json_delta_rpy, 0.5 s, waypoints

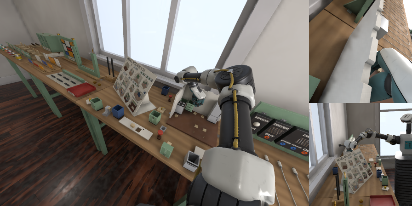R 311 -709 99, 1 -5 -100, -99 -16 0, 0, tips 15 38 124, 24 52 126, 6 54 125, -10 43 56, -22 42 51. Base. Head -45 30. Camera 145 -70 503, 51 -61 -61, -70 -71 13

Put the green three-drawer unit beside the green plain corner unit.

{"arm": {"position": {"x": 6.9, "y": -4.7, "z": -8.5}, "rotation": {"roll": 1.1, "pitch": 0.4, "yaw": 0.5}, "thumb": {"thumb_x": 0.9, "thumb_y": 9.1, "thumb_z": -3.2}, "index": {"index_x": -1.4, "index_y": -5.2, "index_z": -2.0}, "middle": {"middle_x": -0.7, "middle_y": -3.3, "middle_z": -2.5}, "ring": {"ring_x": -0.1, "ring_y": 0.3, "ring_z": -0.4}, "little": {"little_x": 0.6, "little_y": -0.5, "little_z": 0.5}}, "base": {"forward": -0.1, "left": 0.0, "turn_left": 0.0}}
